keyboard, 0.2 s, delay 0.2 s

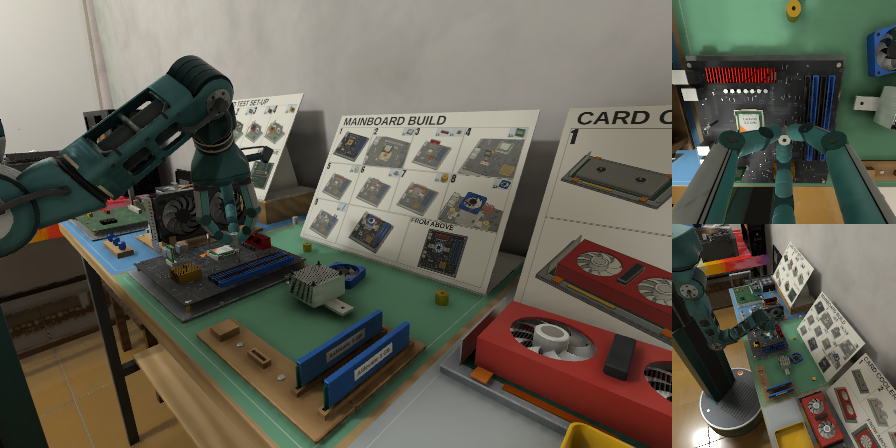R -180 186 572, 6 100 7, 27 5 -96, 9, tips 0 -12 152, 11 6 152, -12 7 152. Base. Camera 1060, -1 29 96, 100 2 0

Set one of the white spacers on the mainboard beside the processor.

> d1 f3 w1 x9 middle 1 0 -1
